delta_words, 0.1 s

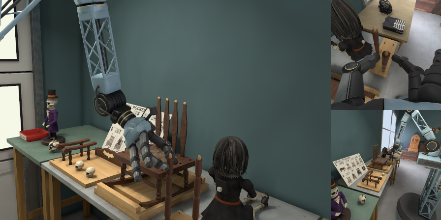R 19 352 890, 71 58 -40, -47 -3 -88, 31, tips 0 -28 176, 30 125 157, 0 26 178, -30 125 157. Camera 589, 1 21 98, 100 -4 0

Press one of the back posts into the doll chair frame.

R left 1 up 1 near 1 close 8t500505500i500500500m500495500r500499500
